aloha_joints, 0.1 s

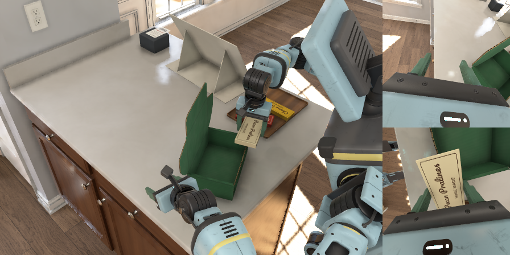R joints 119 22 -83 106 97 -97 -11, 429 -46 118, -1 0 -100, 99 11 -1, 74. L joints 138 83 -113 118 81 -31 14, 551 347 164, 77 -40 -50, -46 -89 0, 70. Torso joints 433. Base. Camera 159 885 969, 36 -66 -66, -88 -48 0
[2.405, 1.452, -1.970, 2.064, 1.413, -0.535, 0.237, 0.64, 2.076, 0.378, -1.456, 1.853, 1.700, -1.691, -0.189, 0.68, 0.433, 0.000, 0.000, 0.000]

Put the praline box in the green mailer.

[2.404, 1.453, -1.971, 2.064, 1.413, -0.533, 0.236, 0.64, 2.070, 0.225, -1.459, 1.670, 1.667, -1.690, -0.285, 0.59, 0.433, 0.000, 0.000, 0.000]
